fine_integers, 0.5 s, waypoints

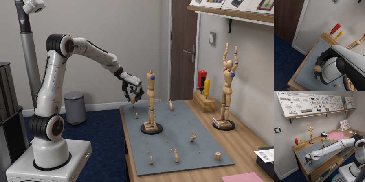R 337 568 75, 0 0 -100, 95 30 0, 23, tips 21 44 176, 34 88 178, 9 89 178, -14 59 83, -31 59 75. Camera 626 -925 697, -16 92 -35, 99 16 -3
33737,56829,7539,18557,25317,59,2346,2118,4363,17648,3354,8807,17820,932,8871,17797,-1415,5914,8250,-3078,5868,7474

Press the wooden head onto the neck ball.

33814,56862,8390,18692,25295,-44,938,2161,5166,17480,3321,8463,17726,914,8588,17740,-1420,5912,8251,-3023,5848,7476
